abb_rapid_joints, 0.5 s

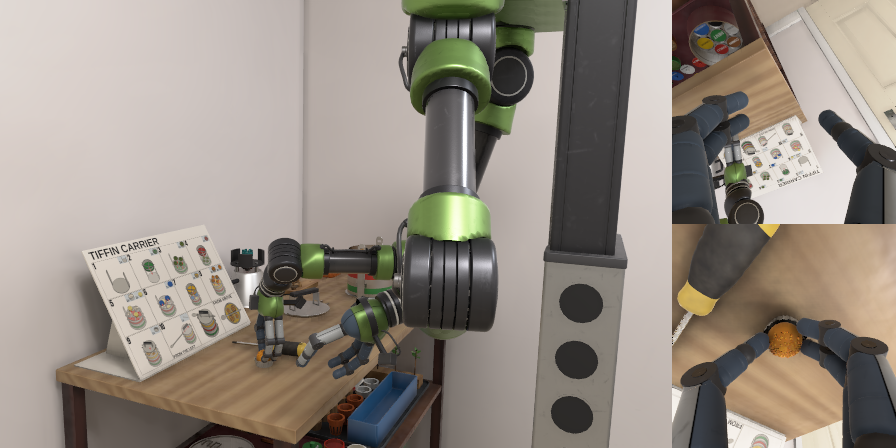R joints -32 10 82 -37 -77 -103, 526 -11 850, 4 6 -100, -78 63 0, 26, tips 0 -22 145, 12 20 146, -12 22 147. L joints -75 -48 128 -68 -108 -37, 280 220 952, 69 5 -72, 35 85 40, 66, tips 0 42 146, 12 -41 147, -12 -40 147. Torso joints 719. Base. Camera -119 1088 1342, 39 -91 -15, -92 -40 2
T_ROB_R: MoveAbsJ [-32.3,10.5,81.6,-37.2,-76.6,-103.3], vmax, fine, tool0;
T_ROB_R: g_MoveTo 25.9;
T_ROB_R: Set_thumb [0.0,-21.7,144.8];
T_ROB_R: Set_index [11.5,20.2,145.9];
T_ROB_R: Set_middle [-11.5,22.3,146.6];
T_ROB_L: MoveAbsJ [-75.0,-48.2,128.1,-68.0,-108.3,-36.5], vmax, fine, tool0;
T_ROB_L: g_MoveTo 65.5;
T_ROB_L: Set_thumb [0.0,42.0,145.6];
T_ROB_L: Set_index [11.5,-40.7,146.6];
T_ROB_L: Set_middle [-11.5,-40.5,146.7];
Set_torso [718.6];
Set_base [0.0,0.0,0.0];

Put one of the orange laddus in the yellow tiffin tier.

T_ROB_R: MoveAbsJ [-30.3,11.7,87.1,-36.1,-81.2,-108.6], vmax, fine, tool0;
T_ROB_R: g_MoveTo 10.6;
T_ROB_R: Set_thumb [0.0,-16.4,143.2];
T_ROB_R: Set_index [11.5,16.9,145.3];
T_ROB_R: Set_middle [-11.5,17.0,144.9];
T_ROB_L: MoveAbsJ [-75.1,-48.2,128.1,-67.9,-108.3,-36.5], vmax, fine, tool0;
T_ROB_L: g_MoveTo 66.1;
T_ROB_L: Set_thumb [0.0,42.4,145.6];
T_ROB_L: Set_index [11.5,-41.1,146.6];
T_ROB_L: Set_middle [-11.5,-40.8,146.7];
Set_base [0.0,-0.1,0.0];
